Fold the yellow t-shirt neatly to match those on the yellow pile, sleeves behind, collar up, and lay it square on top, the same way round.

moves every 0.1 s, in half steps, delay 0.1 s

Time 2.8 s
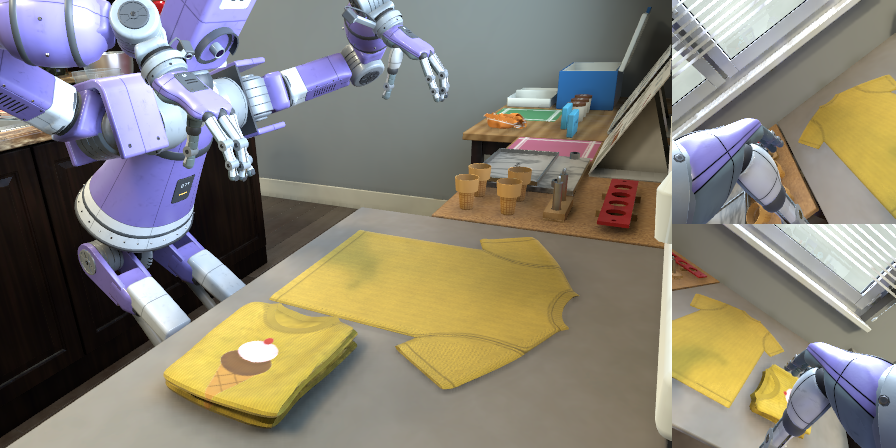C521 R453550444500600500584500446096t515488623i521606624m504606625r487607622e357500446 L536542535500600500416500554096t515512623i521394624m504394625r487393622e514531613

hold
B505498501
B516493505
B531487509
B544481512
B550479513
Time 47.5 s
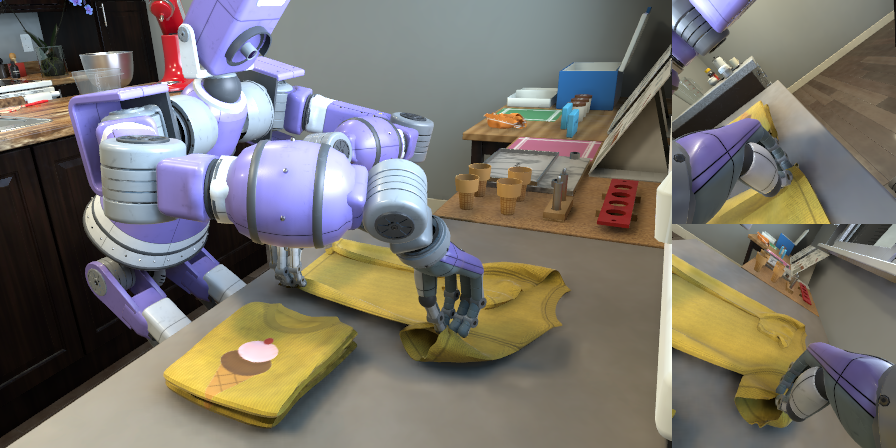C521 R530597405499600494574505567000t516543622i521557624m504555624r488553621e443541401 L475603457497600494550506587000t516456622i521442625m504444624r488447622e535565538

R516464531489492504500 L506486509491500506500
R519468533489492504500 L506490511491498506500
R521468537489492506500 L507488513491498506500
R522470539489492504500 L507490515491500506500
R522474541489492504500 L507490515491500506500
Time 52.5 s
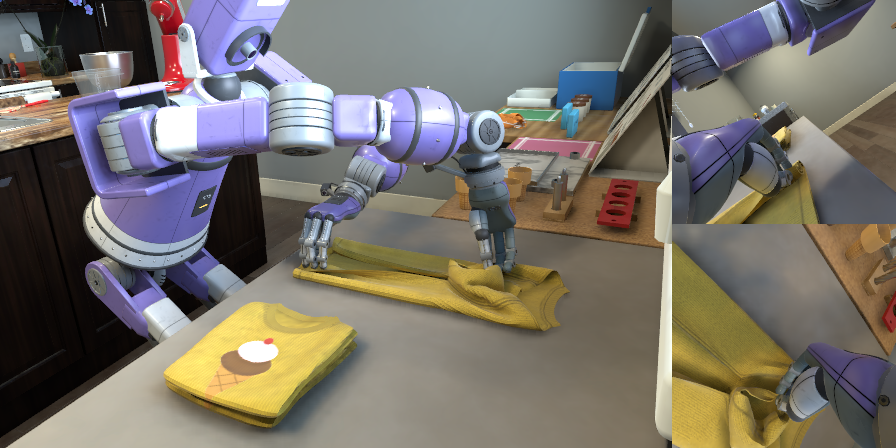C521 R558602453492574433546562564000t516544622i520557624m504555624r488553621e485536445 L483604472474584452541554573000t516456622i521442625m504444624r488447622e529575582

hold
hold
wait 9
R500498502504500499500 L502500502502500500500
R503496504506500499500t501508497i500493498e498512492 L503498504506500497500t501492497i500508497
R503496504506498499500t500504499i500495499m500501500r500502500 L503498504507500497500t501497499i500506498m500501500r500498500
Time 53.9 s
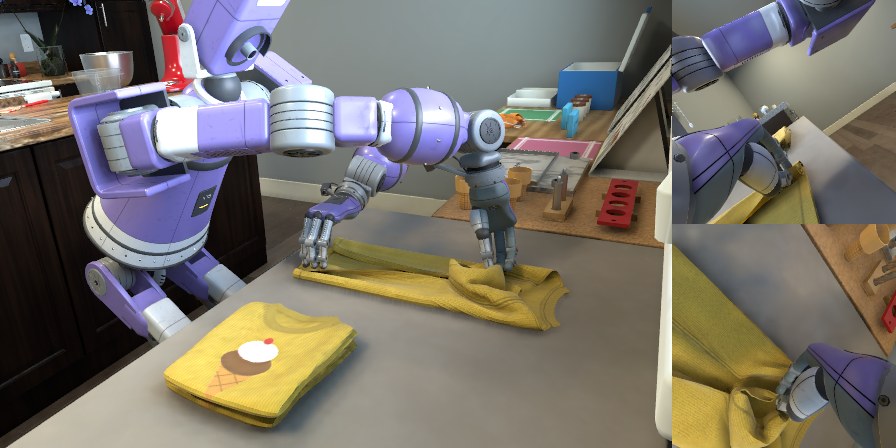C521 R558601453492575434546562564000t516544622i520557624m504555624r488553621e485537445 L483604472474584453541554574000t516456622i521442625m504444624r488447622e529575582

R503498504506498499500t500496501i501500500m500504501r500505500 L503498504507500497500t500505501i500501499m500498500r500495500
R503496504506498499500t499488502i500505500m500507501r500509500 L503498504507500497500t499512502i500495500m500493501r500492500
R503496504506498501500t499490502i500504500m500504501r500506500e499512496 L501496504507500497500i500497501m500495501
R503496504506498501500t500488502i500508501m500507501r500508500 L501498504509500494500t500512502i500492501m500492501r500492500
R503498504506498499500t500495501i500504501m500503501r500503500 L503498504507500495500t500505501i500497500m500497500r500496500
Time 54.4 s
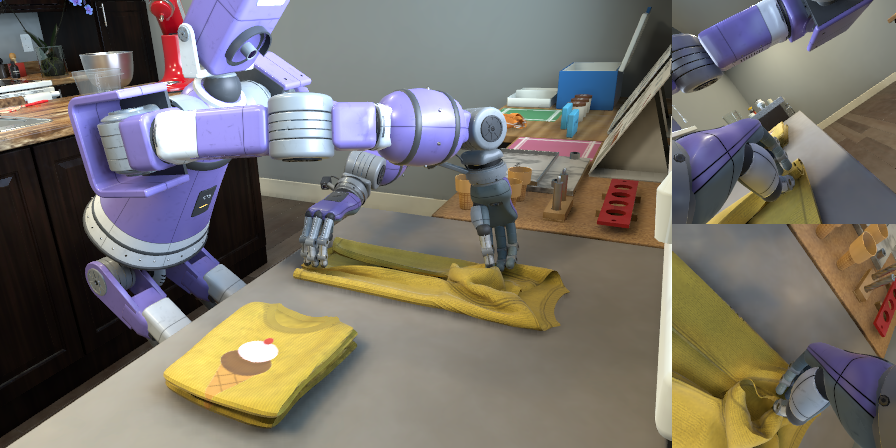C521 R559600455494578438545557568011t515535624i521560625m504561625r488561621e485539444 L484604473477588459542547577011t515465623i521439625m504439625r488440622e530573581

R501496504506498499500t500493500i500507500m500507500r500507500 L503498504507500497500t500507501i500493500m500494500r500493500
R501496504506500499500 L501498504507500497500
R500498502504500499500t500496500 L500498502t500504500
Li500499500
R500500500
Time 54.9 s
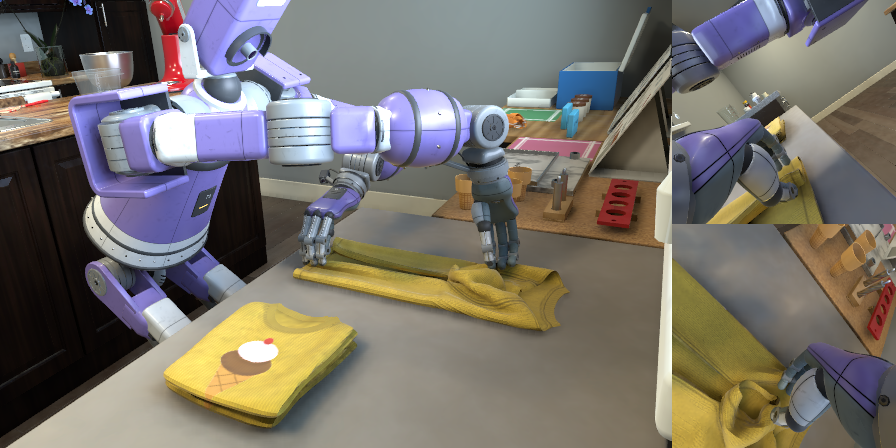C521 R559600456495581442545554571027t515526624i521568625m504568625r488569621e484540442 L485603474480591464544541580027t515474625i521432625m504432625r488432622e531571580

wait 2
L500500500502500500500
R500496498504500499500 L498498498509500496500
R499492496510500498500t500499500i500501500m500501500r500501500 L497498494518500490500
R498490492512500498500 L497498493524500487500
R498490490514498497500 L497496493528500484500e521474439
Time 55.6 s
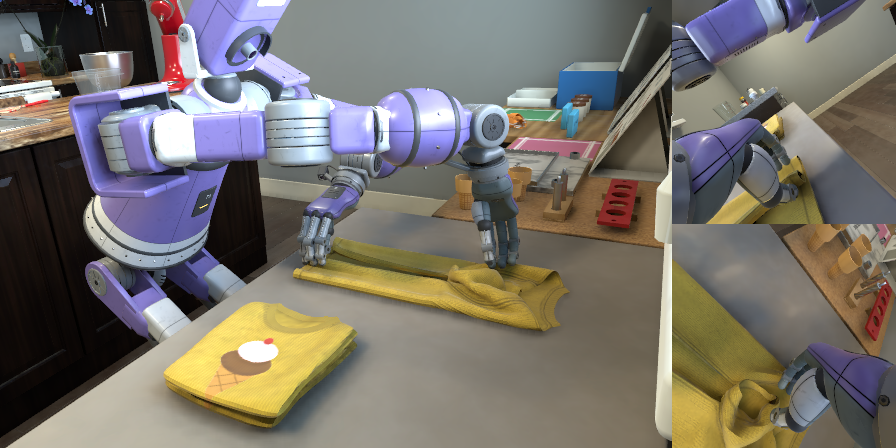C521 R559599455496583445545551573028t515525624i521568625m504568625r488569621e484540441 L484603474483594470545534582028t515475624i521432625m504432625r488431622e533570576

R498490490516498497500m500501500 L497496494531500482500e521464431
R498492490518500497500t500499500i500501500r500501500 L497498494533500481500
R498492488518500497500 L499498496533500481500
R496494489519498494500t500499500m500501500r500501500 L500500498533500481500
R495494487519500494500 L500500502533500481500
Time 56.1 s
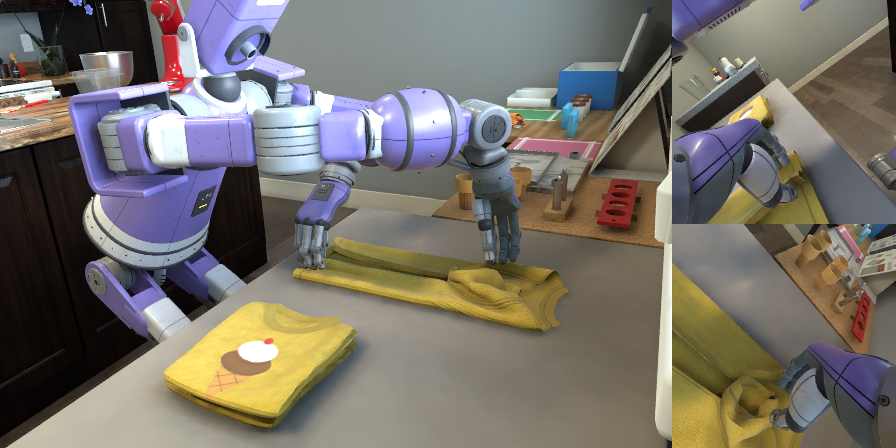C521 R559597453498590457546539580031t515524624i521570625m504570625r487570621e481541435 L484603474498600497548504588028t515475624i521432625m504432625r488431622e537562559

R495498487519500494500t500498500i500501500m500501500r500501500 L501500504531500484500
R495500487522500496500m500501500 L506500511524500487500
R495500485522502496500i500502500m500502500r500502500 L510500518513500491500
R495500485521502494500m500501500r500501500 L515500524507500495500
R493502487521502494500m500501500r500501500 L516500528506500497500
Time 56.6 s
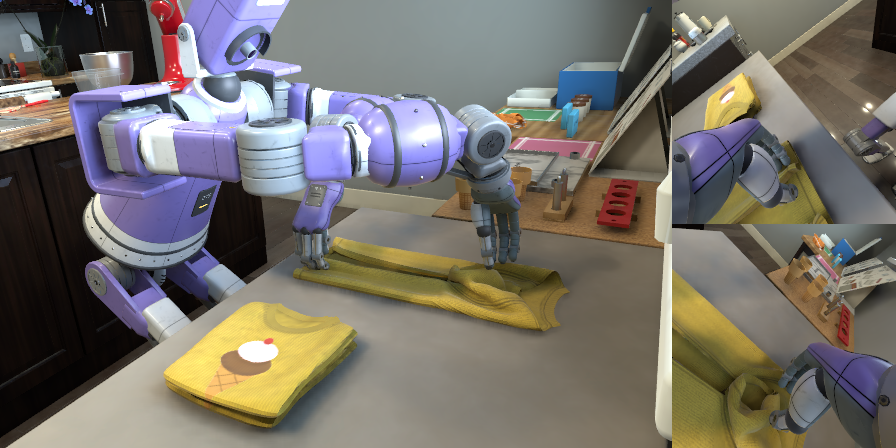C521 R558596450503597474547521585034t514522624i521571625m504571625r487572622e476544427 L486603477511597520547477585028t515475624i521432625m504432625r488431622e538555547

R496502489517502495500 L513500526504500499500
R498502492516500497500 L513498524
R499504496512500498500 L513500524e501492526
R498508498508500498500 L512498522
R498512498506500501500 L512492518496496501500
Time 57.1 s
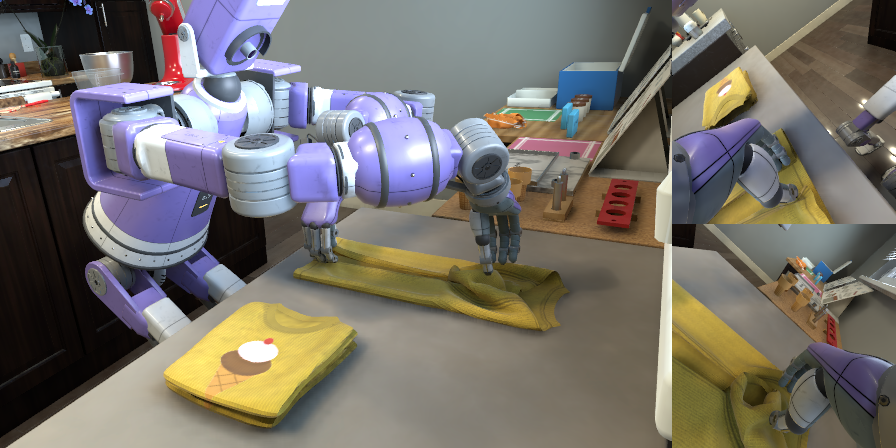C521 R557597449507599489549506587035t514522624i521572625m504572625r487573622e472549422 L490603484512597523546474585028t515475624i521432625m504432625r488431622e539554554

R500512498506500501500 L515482515493492503500
R500514500 L517474513493492503500
R500514500504500499500 L516468511493492503500
R500512500504498499500 L516464507494492503500
R500510498 L513466506494494503500
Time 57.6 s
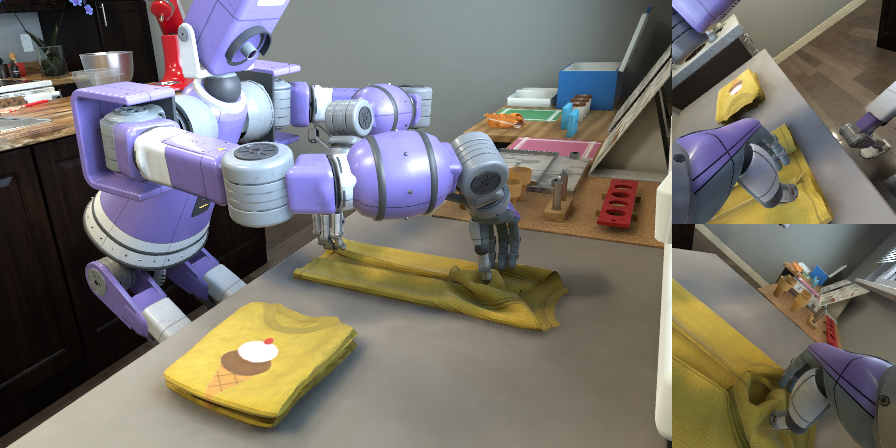C521 R557600449507600494549502587035t514522624i521572625m504572625r487573622e472552422 L493598488509598518542480588028t515475624i521432625m504432625r488431622e538552563

R500506500502500500500 L509480502
hold
L500500500
hold
Rt501501500i500498500m500498500r500498500
Rt501505499i500499500m500499500r500495500
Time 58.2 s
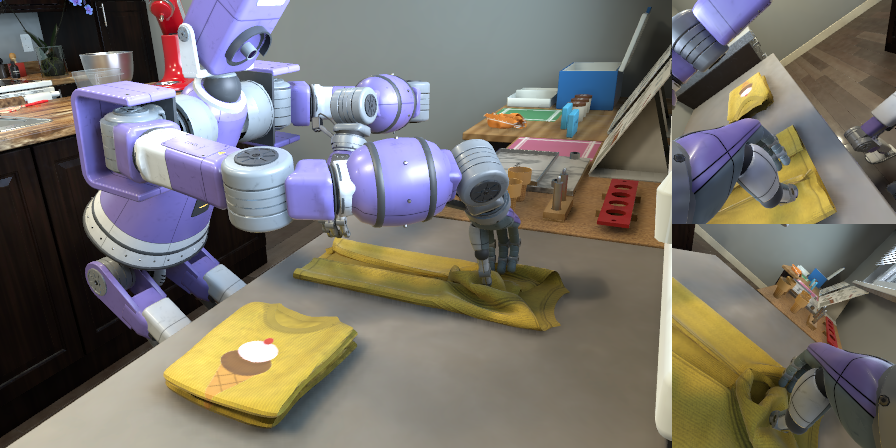C521 R557601449508600496548500588035t514522624i521572625m504572625r487573622e472553422 L495593488507599516540483590028t515475624i521432625m504432625r488431622e538550567

R500500502t501511498i500495499m500497499
R503500504t501517496i500492499m500496499r500496500
Rt501515497m500496499
R502500502t501511497i500494499m500496499r500497500
R500500502t501506499i500495499m500496500r500496500
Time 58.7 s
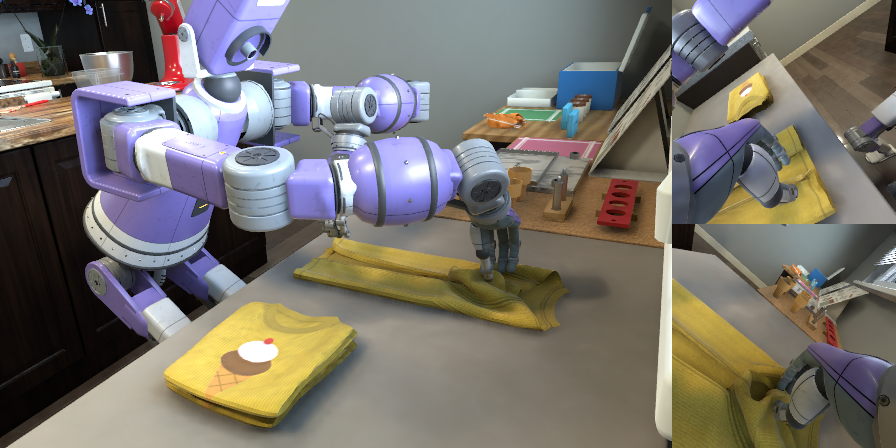C521 R557601449507600496548500588014t516537621i521564624m504568624r487567622e472553422 L495593488507598516540483590028t515475624i521432625m504432625r488431622e538550567

R501500504t500504499m500496500r500496500
Ri500496500m500496500r500497500
R503500504t500503499m500496499r500497500
Rt500503499i499497499r500497500
R501500504t500504499i499497499m500497500r500497500
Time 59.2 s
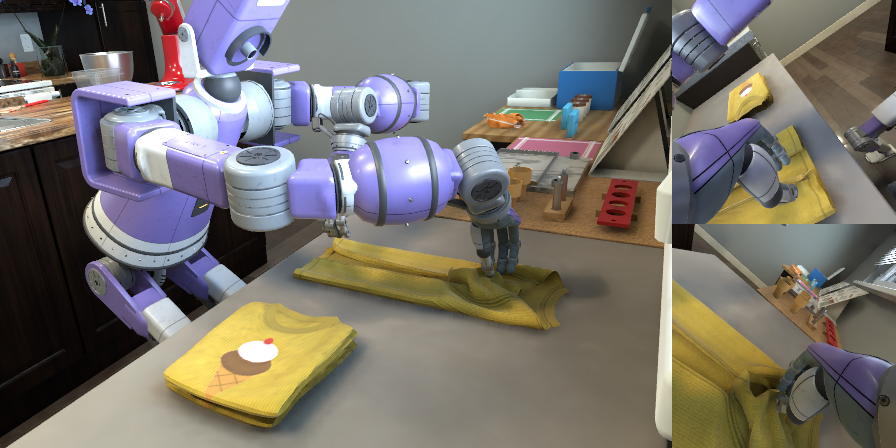C521 R558601450507600496548500588001t516544620i521559624m504561623r487562622e472553423 L495593488507598516540483590028t515475624i521432625m504432625r488431622e538550567

R500500502
R502500502i500496499
R502500502t501504499i500495499m500498500r500498500
R500500502
Rt500505499r500498500
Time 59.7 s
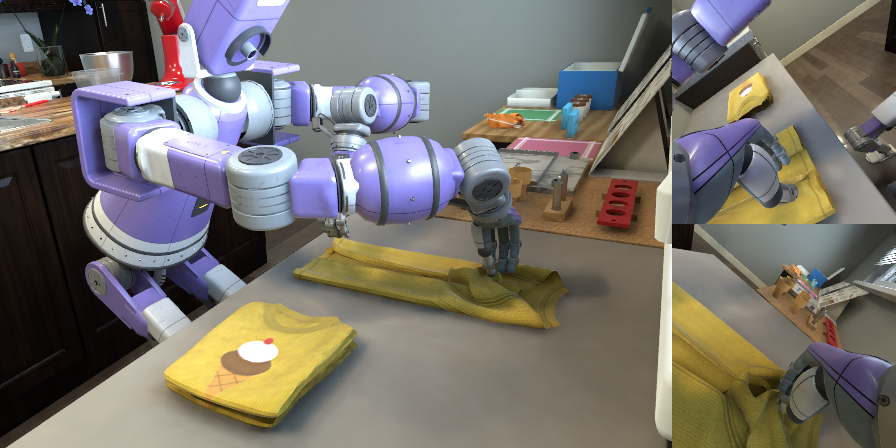C521 R558601450507600496548500588000t516545620i520559624m504559624r487559622e473553423 L495593488507598516540483590028t515475624i521432625m504432625r488431622e538550567

Ri500494498m500498499
Rt500506498r500499500
Ri500493498m500498500r500499500
Rr500499500
R500500502498500500500
R505498503494500501500t501507498r500499500
R508494509488498502500i500493498r500499500e513478514
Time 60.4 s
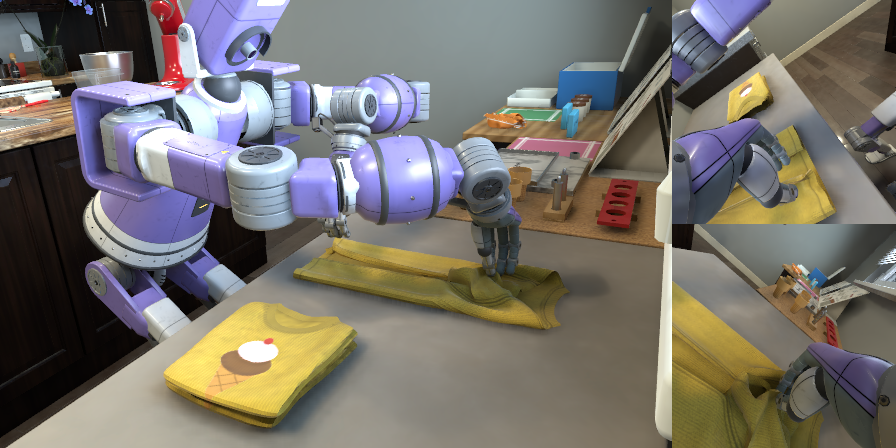C521 R558601451507600495548501588000t516545621i521559624m504557624r488556622e473553423 L495593488507598516540483590028t515475624i521432625m504432625r488431622e538550567

R511492512482498501500i500492498m500498500
R513492514478498502500m500498499r500499500
R515496513476498503500t500508497i499491497m500497499r500498500
R515498515474498503500
R515500515474500501500
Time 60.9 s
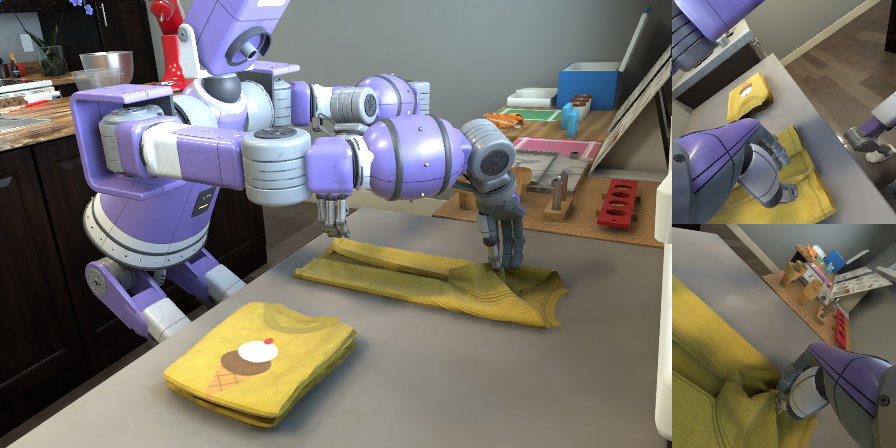C521 R561600453505597477547518587000t517545622i521559625m504555624r487554622e477548429 L495593488507598516540483590028t515475624i521432625m504432625r488431622e538550566

R513500514476500501500
R512500512480500502500
R510502508482500501500
R505502505
R502500502
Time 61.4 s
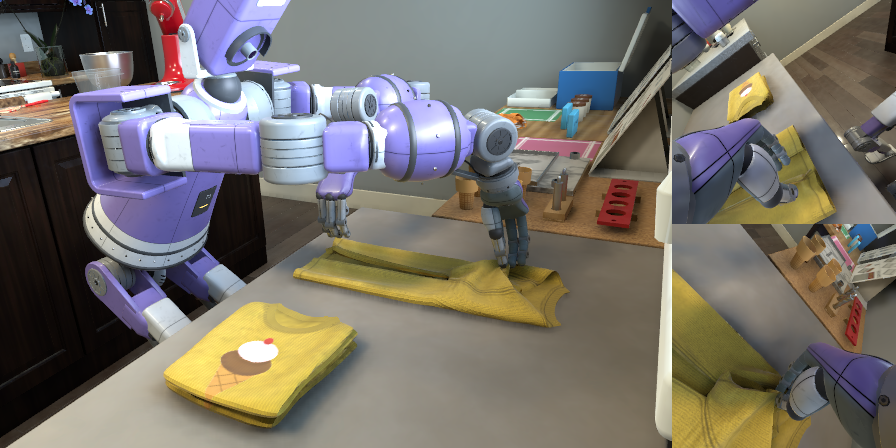C521 R564600455504591459546535581000t516545622i521559625m504555624r488554622e483544438 L495593488507598516540483590028t515475624i521432625m504432625r488431622e538550566

hold
hold
R497502496
R495502493500500502500
R492502489
R492502489500500502500
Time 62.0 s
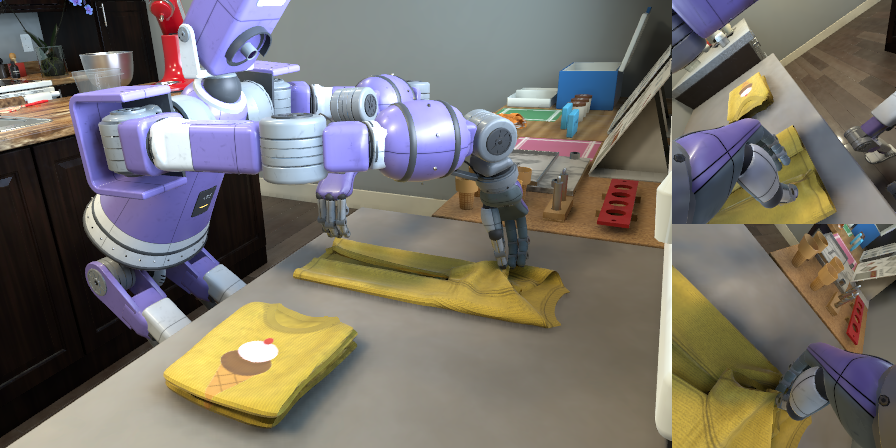C521 R564600454503591459546535582000t516545622i521559625m504555624r488554622e482544437 L495593488507598516540483590028t515475624i521432625m504432625r488431622e538550566

R492502489500500502500
R492504491501500504500
R495506493499500504500
R495510493
R495510495496502503500
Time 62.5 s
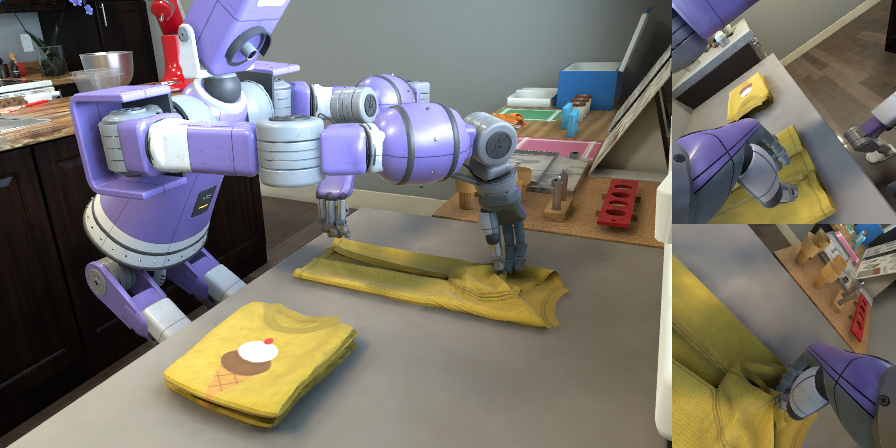C521 R562601452501591459545536581000t516545622i521559625m504555624r488554622e482545436 L495593488507598516540483590028t515475624i521432625m504432625r488431622e538550567

R497510494
R500504498498500502500
hold
hold
hold
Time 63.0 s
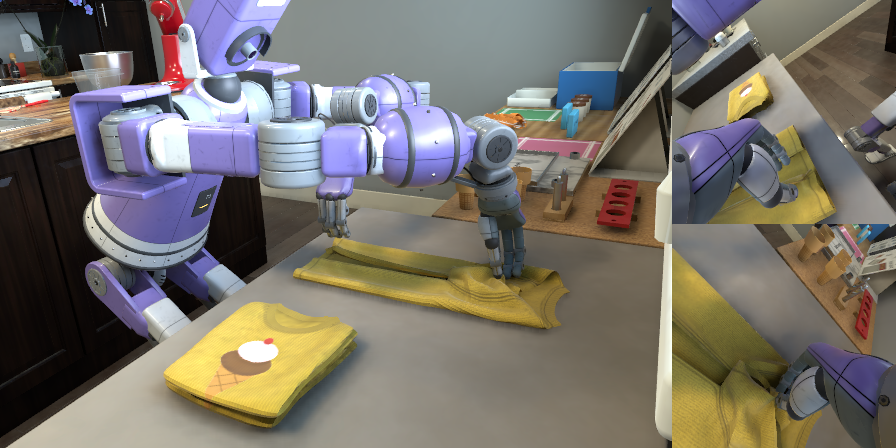C521 R561603451499590457545538581000t516545622i521559625m504555624r488554622e482545436 L495593488507598516540483590028t515475624i521432625m504432625r488431622e538550566

R501500504502500498500t500505498i500493498m500499500
R503500506506500497500t500504499i500494498
R503498506507498497500t499500500i500495499m500501500r500502500
R503498504507498497500t499494502i500499500m500503501r500505500
R501496504506498497500t499486502i500504500m500508501r500509500
R500496502506500499500t499489502i500503500m500504501r500505500
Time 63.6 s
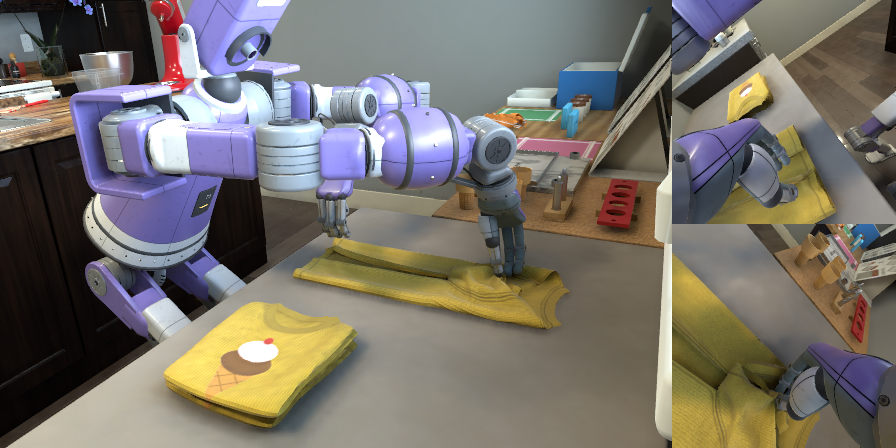C521 R562602452502592461545534583000t516543622i521558625m504556624r488555621e481546435 L495593488507599516540483590028t515475624i521432625m504432625r488431622e538550566

R500494502506500499500t500488501i500508500m500507500r500508500
R500494500507500497500t500496500i500502500m500502500r500503500
R500490498511504494500t500493500i500507500m500507500r500507500e488494480
R499488494515510495500t500498500i500502500m500502500r500502500
R499482494517514495500t500494500i500506500m500506500r500506500
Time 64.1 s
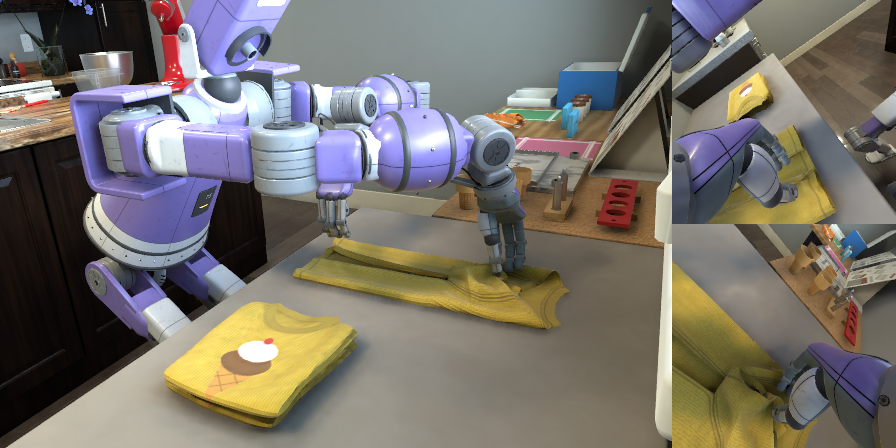C521 R562601453504595468547527584020t515529624i521564625m504564625r487565622e479546432 L495593488507599516540483590028t515475624i521432625m504432625r488431622e538550567

R497480493517514495500t500498500i500502500m500502500r500502500
R494474491517514493500t500494500i500505500m500505500r500506500
R494472489517514493500t500497500i500502500m500502500r500503500
R494470489517514495500t500495500i500505500m500505500r500505500
R494470489517512495500
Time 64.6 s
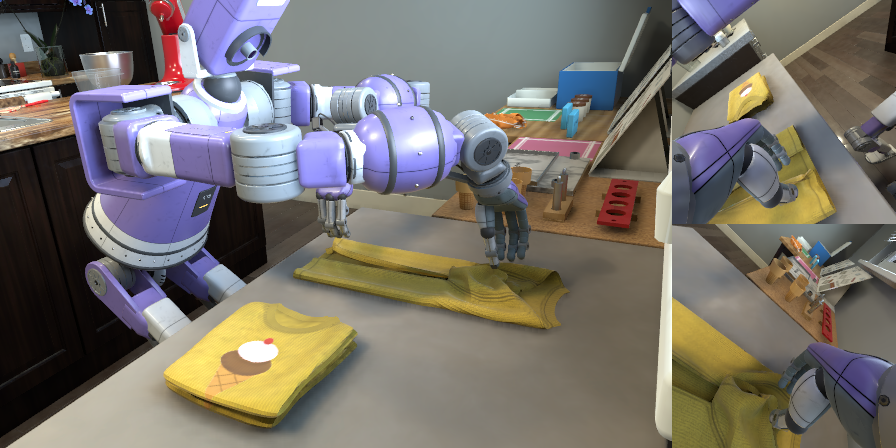C521 R561595451507598482558511581033t515523624i521571625m504571625r487572622e474545424 L495593488507599516540483590028t515475624i521432625m504432625r488431622e538550567

R497480493511508496500
R499492496
hold
hold
R501502504500506502500t500499500i500501500m500501500r500501500
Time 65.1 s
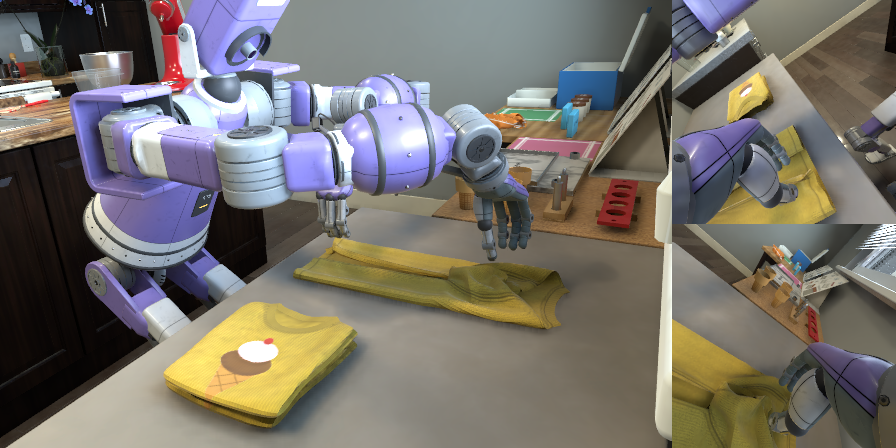C521 R560591450509599489563503578039t515520624i521574625m504574625r487575622e471545421 L495593488507599516540483590028t515475624i521432625m504432625r488431622e538550567

R506506509503512506500t500497500i500502500m500502500r500502500
R509508513503516507500
R509510513505520507500t500497500i500502500m500503500r500503500
R509510513505522507500i500502500
R508514511505524507500t500497500i500503500m500503500r500503500
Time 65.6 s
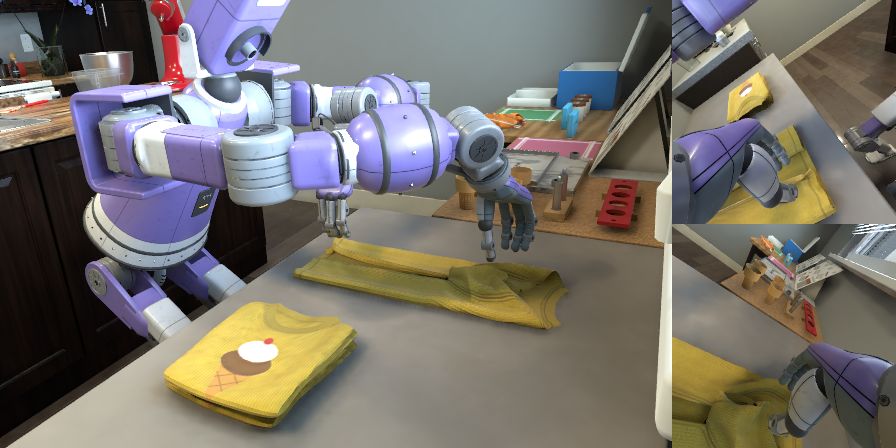C521 R561593453502600492573504569045t515517624i521576625m504577625r487577622e473545423 L495593488507598516540483590028t515475624i521432625m504432625r488431622e538550566

R508516509506524509500e506494509
R505518505508524509500
R503518504505516505500
R500522500
R500522500
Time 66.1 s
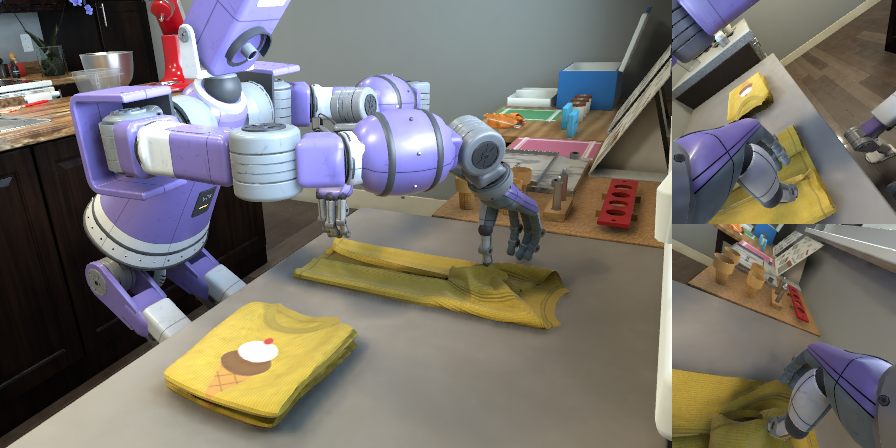C521 R563597454495600497583506555050t515514624i521579625m504579625r487580622e474545425 L495593488507598516540483590028t515475624i521432625m504432625r488431622e538550566

R500524500
R500524500
R500524500
R500522500
R500516500
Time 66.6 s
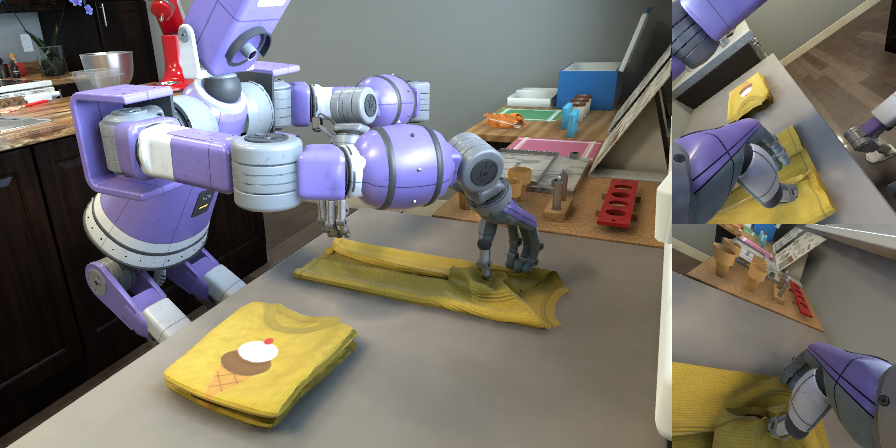C521 R562603454495600497583506555050t515514624i521579625m504579625r487580622e474549425 L495593488507598516540483590028t515475624i521432625m504432625r488431622e538550566

R500510500
hold
hold
hold
R498490500 L502500502498498502500
R498480498t501502500r500498500 L504500501
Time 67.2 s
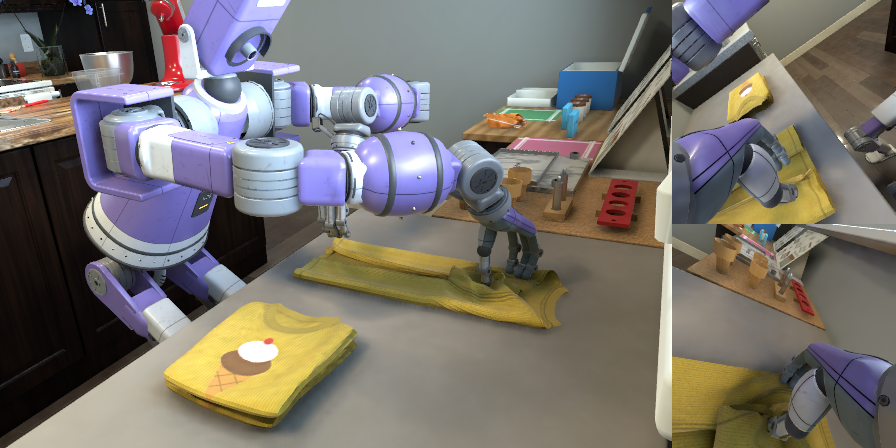C521 R563605454495600497583506555050t514514624i521579625m504579625r487580622e474550425 L495593488507598516540483590028t515475624i521432625m504432625r488431622e538550566

R498472498t501501500i500499500m500499500r500499500 L505502503498496502500
R496470499i499500500m501500500r500498500 L505502503496496503500m500499500
R494468499t500505500i500497500m500499500r500495500 L505502503496496503500
R492470500t500509500i500495500m500498500 L507502503496496503500
R489474498t500501500i500498500r500501500e490478490 L507504505496496503500
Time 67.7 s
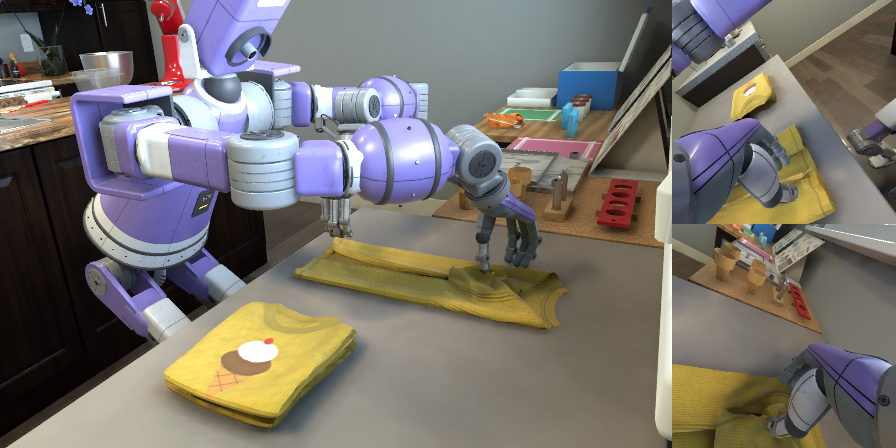C521 R561598454495600497583506555046t515517624i521577625m504579625r487576622e473546423 L496594489504599513537486592029t515475624i521432625m504431625r488431622e538552571

R485478499t500502500i500498500m500498500r500497500 L507504505494496503500i500499500r500499500
R477482498502498500500t500497500i500501500r500502500 L507504505494494503500
R467486498504496497500t500499500i500499500m500498500r500499500 L509504504497494505500
R454486493506496497500r500501500 L509504504497494505500
R442488493506496497500t500501500i500498500m500498500r500499500 L509502504494494503500t500501500
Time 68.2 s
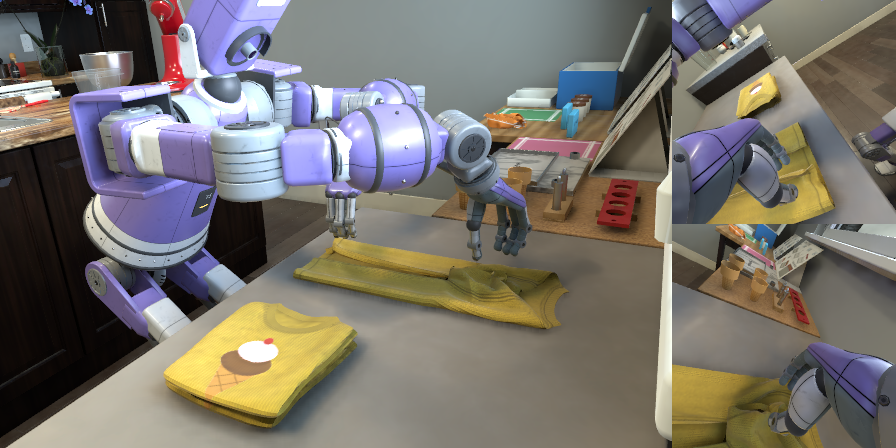C521 R556593454496600498583504556042t515519624i521575625m504576625r487575622e469543419 L498595490501600510534491594029t515475624i521431625m504431625r488430622e537553575

R427490494506496499500t500504500m500499500 L507502505494494503500
R417490494506496499500t500501500i500498500m500498500r500498500e429490449 L507504505495494505500
R413490494506496499500t500502500m500499500 L509504504495494505500
R409492495506496499500t500507499i500495500m500497500r500498500 L509504506494494503500m500499500r500499500
R412494499506496499500t500501500i500499500m501500500 L509504506494496503500
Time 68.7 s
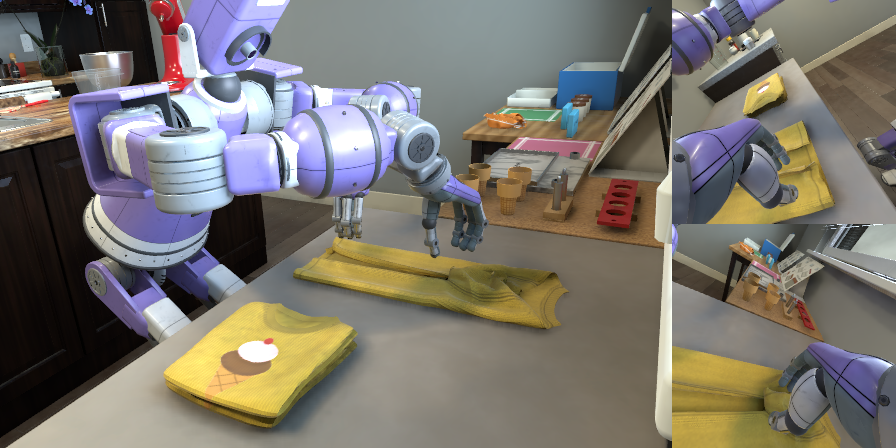C521 R535590452499600503581499559037t515521624i521573625m504573625r487573622e448542403 L500596491496600504528497596030t515476624i521431625m504431625r488430622e534555582

R415496502506496499500t500505500i500497500m500498500r500498500 L509504506494496503500
R426498506506494499500t500498501i500501500 L509504504495494505500
R432500507506496499500t500502500i500498500 L509504504495494505500t500501500i500499500
R439504510506496501500t500498500i500501500e448500486 L507504505494494503500
R443508511 L507504505494494503500
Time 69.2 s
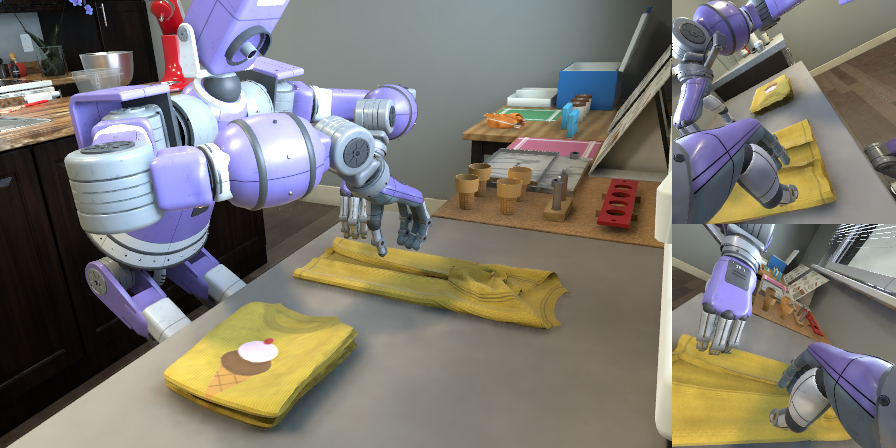C521 R516589453501600508579494562032t515524624i521570625m504571625r487571622e433543398 L502597492493600500524502597031t515476624i521431625m504430625r487429622e532556587

R445510513504498501500 L507504507497494505500
R448512514506498501500 L509504506497494505500m500499500
R452516513506496501500 L509504504494496503500
R454518513504496501500 L507502503494496503500
R458518512504498499500 L507502503496496503500
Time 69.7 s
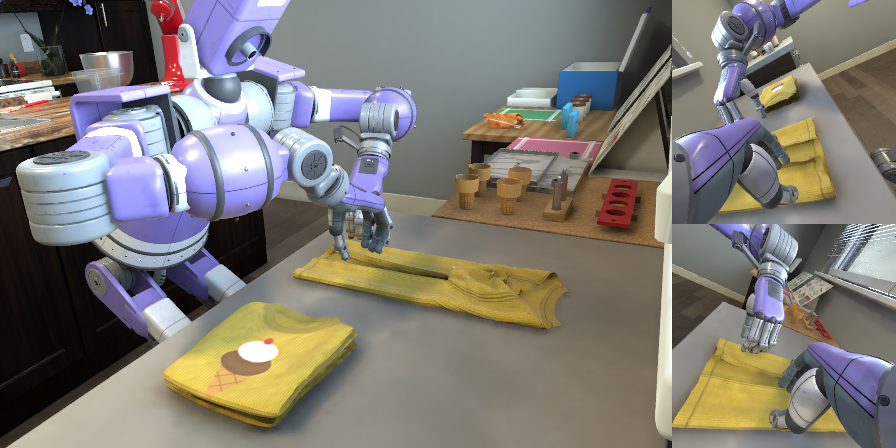C521 R502592457501599512577492563033t515523624i521571625m504571625r487571622e421545395 L504598493489599495519507598032t515476624i521430625m504430625r487429622e530557592

R460518514504498499500 L505502503496496503500i500499500r500499500
R464518513504498501500 L507502505496496503500
R468518514504498501500 L505502505496496503500
R474516513 L505504503496496503500
R478514510502500500500
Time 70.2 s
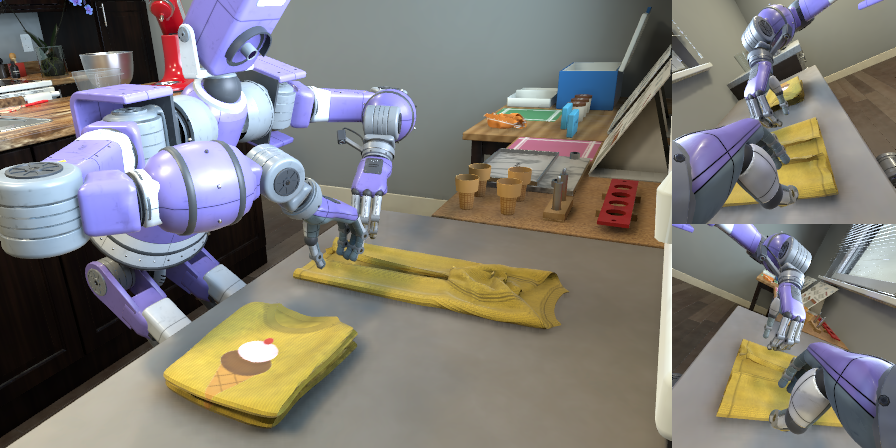C521 R492597461501599516576489564033t515523624i521571625m504571625r487571622e413548395 L506598494487599491515511598033t515476624i521429625m504429625r487429622e528557595

R487508507 L502502502
hold
hold
hold
B496500500
B485500500
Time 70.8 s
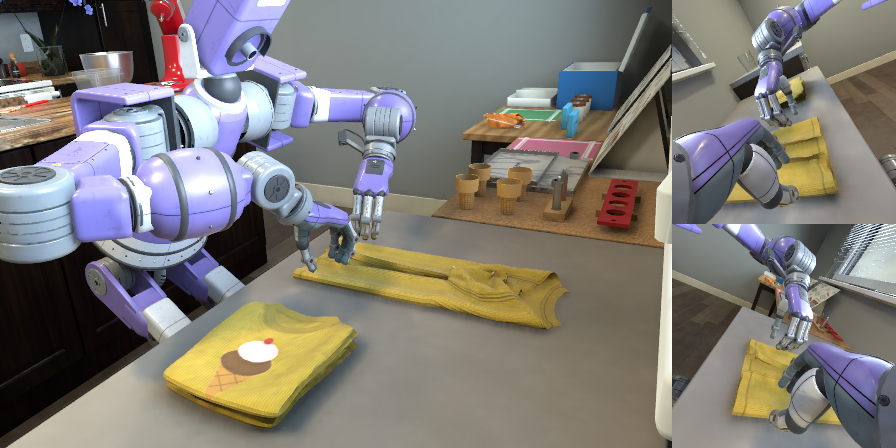C521 R489599462501599517576488564033t515523624i521571625m504571625r487571622e411549395 L506599494486599490514512598033t515476624i521429625m504429625r487428622e527557596

B474500500
B471500500
B481500500
R502502498
hold
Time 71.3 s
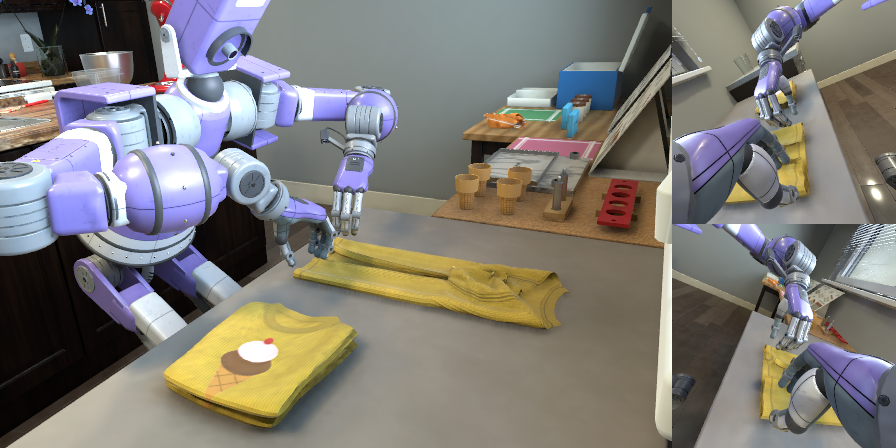C521 R479598468501599516576488564033t515523624i521571625m504571625r487571622e402549400 L496598500487599490514512598033t515476624i521429625m504429625r487428622e518557602

hold
hold
hold
hold
R500506500 L500506500
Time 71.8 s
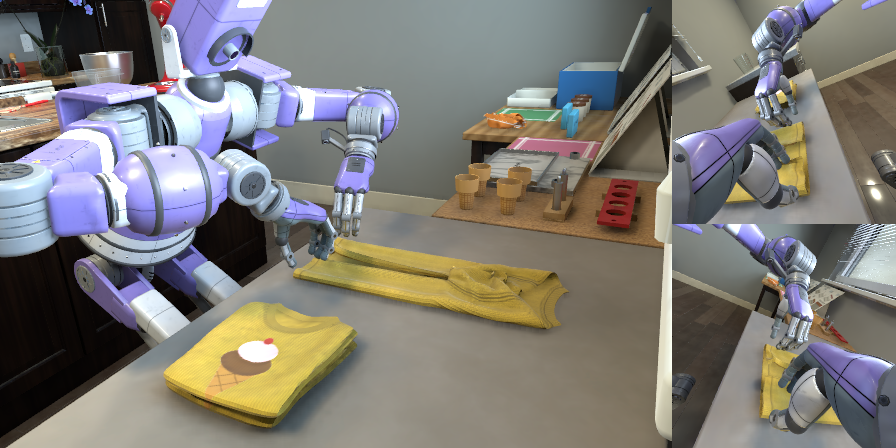C521 R480599467501599517576488564033t515523624i521571625m504571625r487571622e402549400 L497598500486599490514512598033t515476624i521429625m504429625r487428622e519557601

R500514500 L500514500
R500520500 L500520500
R500524500 L500522500
R500524500 L500524500
R500522500 L500524500
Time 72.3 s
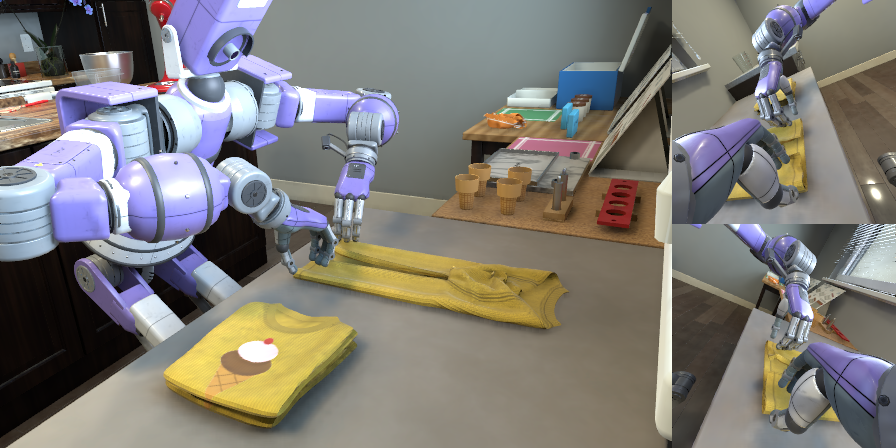C521 R480602467501599517576489564033t515523624i521571625m504571625r487571622e402550400 L497602499486599490514512598033t515476624i521429625m504429625r487428622e518559602

R500520500 L502522500
R502516500 L502516500
R502510500 L500508500
L500504500t500501500
hold
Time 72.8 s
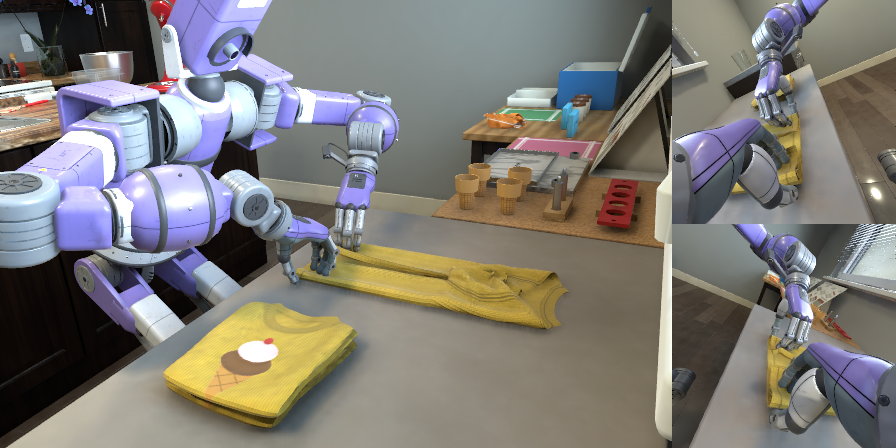C521 R480606467501599516576488564033t515523624i521571625m504571625r487571622e402552400 L498606499487599490514512598033t515476624i521429625m504429625r487429622e518561601

Lt501501500
Rt500501500i500498500m500498500r500499500 Lt501500500i500501500r500502500
R500504502502502500500t500504500m500499500r500495500 L500504498t501495499i500503499m500502499r500506500
R502504502t500510498i500495499m500498499 L500504498498500500500t501491498i500505499m500503499
R502504502502500498500t501517496i500491498m500496499r500495500 L499502496496500501500t501485497i500508498m500504499
R502502502502500498500t501515496m500495499 Lt501482495i500510498m500505499
R502500502502500498500t501514496i500491498m500494499r500497500 L499500496496500501500t501485496i500509498m500505499r500502500
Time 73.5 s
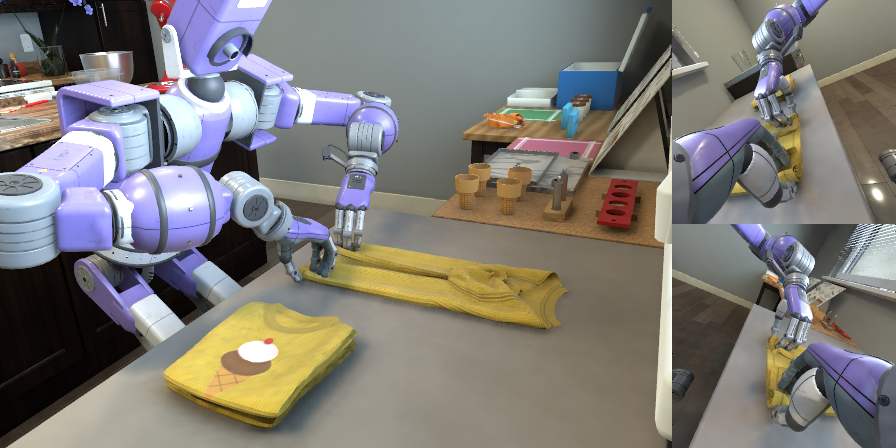C521 R480607468502598517576487564020t515532623i521566624m504568624r487566622e402553400 L498607499486598489514513598021t516469623i521434624m504432624r487434622e518561601

R502502502504500497500t501509497i499493498m500495499r500497500 Lt500496500i500503500r500504500
R502502502504500497500t501507498m500496499r500497500 L500502498496500501500t500505503i500499501m500501501r500504500
R502500502504502497500i500495499m500496500r500497500 L500502498496500501500t500505502i500500501m500501501r500504500
R503500504504502497500t501506498i500494499r500497500 L499500496496500501500t500502501m500502501r500504500
R503502504503500495500t501507498m500497500r500497500 L499500496496498501500t500499500i500502500
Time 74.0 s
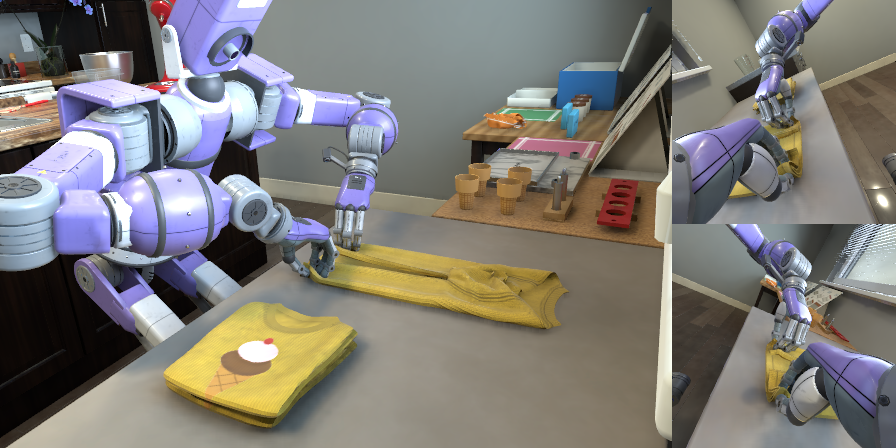C521 R481607468505598520576483563002t516543620i521559623m504561623r487562622e401553400 L497607498486598485514517598009t516462622i521439624m504437624r487438622e517562602

R502502502503500495500i500493498m500497499r500497500 L499502496494498501500i500502500m500502500r500503499
R500500502503502495500t501509498i500493498m500497500 L500502498492500502500t500498500i500502500
R502500502505502495500t501509497i500492498m500497500r500498500 L500500498492500502500t500498500i500502500m500502500r500502500
R502502502505500495500i499491498m500497500r500498500 L500500498492498502500r500502500
R502502502505500493500t501510496i499490497m500496499r500497500 L499502496492498502500t500497499i500502499r500503500
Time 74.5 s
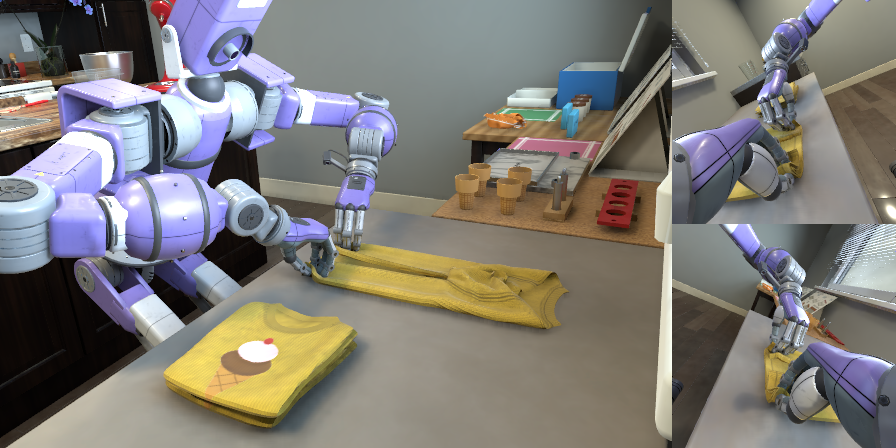C521 R482607469509597523576479562000t516544621i521559624m504559624r487558622e400554400 L497607497485597480513522597005t516461622i521442624m504440624r487442621e516562604

R502502502505502493500 L502502498492500502500i500503499m500502500
Rt501511496i500490497m500496499r500498500 Lt500497499
R500502500502500500500 L500500500498500500500
Rr500499500
Rt501513495i499489496m501495499r500498500 Lr500501500
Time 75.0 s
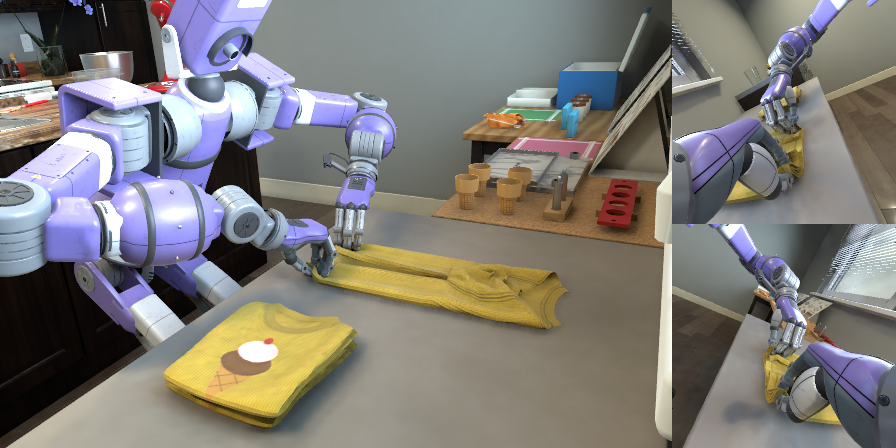C521 R482607469513596526575473560000t516543622i521558625m504558624r487555622e398555401 L497607496484596475513527595003t516460622i521443624m504442625r487444622e515563605

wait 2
Ri499488496m500495498
R500502500
Rr500498500
Rt501514494
R500498500 L500498498
R500486500 L502486498
R502474500 L502472498
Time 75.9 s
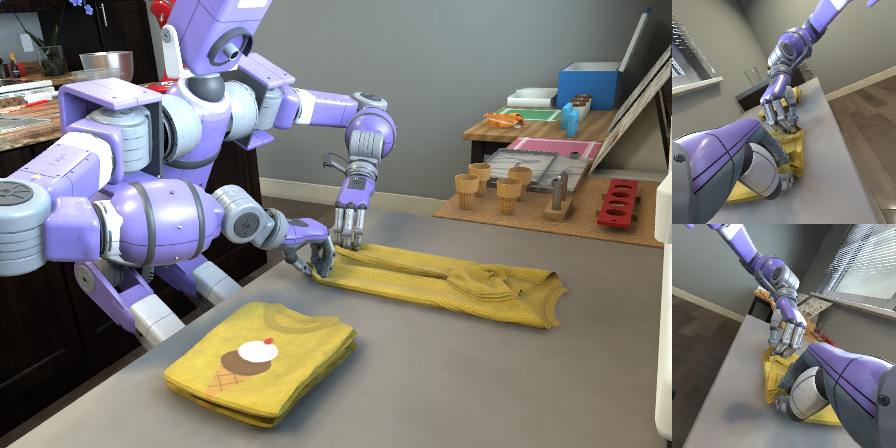C521 R482606469513596526575473560000t516543622i521558625m504557625r487553622e398555401 L497606496484596475513527595003t516460622i521443624m504442625r487445622e515563605

R504466497 L504466499
R506464497 L506466497
R509464496502504500500 L507464497498496502500
R511462494506510501500 L511462494499490504500
R513462491509514502500e496482499 L515460493498484509500
